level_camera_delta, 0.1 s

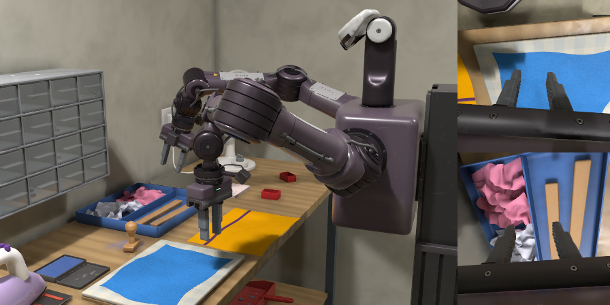R -185 438 1616, -29 95 12, 83 31 -47, 50. L -45 466 1129, 1 100 0, -58 0 -81, 34. Base. Camera 1405, 0 24 97, 100 1 0

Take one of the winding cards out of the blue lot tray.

R512533467493500484497 L500500500 B500500500
